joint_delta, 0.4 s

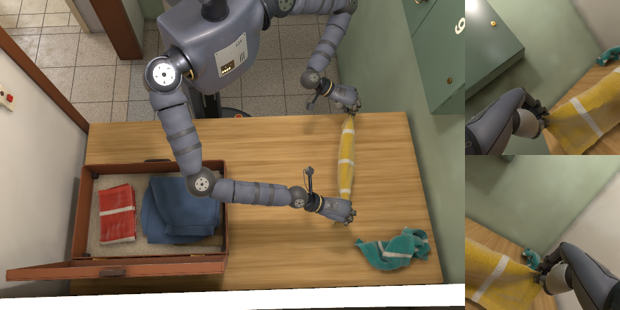R joints 61 20 -82 67 23 -14 46, 706 15 158, 41 31 -86, 68 52 51, 0, tips 17 36 124, 22 51 126, 6 49 125, -13 47 121, -27 49 109. L joints 29 61 -74 130 -22 -95 104, 452 313 159, 44 26 -86, -74 -44 -51, 0, tips 15 -39 124, 22 -53 126, 3 -50 127, -12 -47 122, -28 -49 109. Torso joints 799. Base. Camera 661 -430 1402, -28 21 -94, 65 76 -2

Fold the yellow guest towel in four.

R417516575514421537491500t504544474i496472485m499488493r500500500l500500500 L474463454469417472531500t507458474i496528486m502515491r500500500l500500500 B500500500
